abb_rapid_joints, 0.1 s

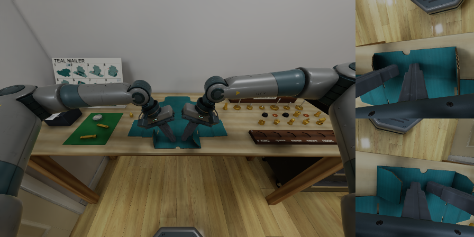R joints 104 34 -101 121 -79 60 -96, 500 -31 30, -1 37 -93, 0 93 37, 0. L joints 93 35 -89 120 96 -67 84, 501 22 20, -1 -40 -91, 1 91 -40, 0. Torso joints 576. Base. Head 0 40. Camera 140 0 451, 76 0 -65, 0 -100 0
T_ROB_R: MoveAbsJ [103.9,34.5,-100.6,120.5,-78.9,60.4,-96.3], vmax, fine, tool0;
T_ROB_R: g_MoveTo 0.0;
T_ROB_L: MoveAbsJ [93.1,35.2,-89.3,120.5,95.6,-67.1,84.4], vmax, fine, tool0;
T_ROB_L: g_MoveTo 0.0;
Set_torso [576.4];
Set_base [0.0,0.0,0.0];
Set_head [-0.1,40.2];

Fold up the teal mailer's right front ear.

T_ROB_R: MoveAbsJ [104.8,34.3,-101.2,124.5,-82.0,58.4,-81.6], vmax, fine, tool0;
T_ROB_L: MoveAbsJ [93.4,32.5,-87.6,113.8,98.3,-67.6,80.7], vmax, fine, tool0;
Set_base [0.0,0.1,0.0];
Set_head [-0.1,40.1];
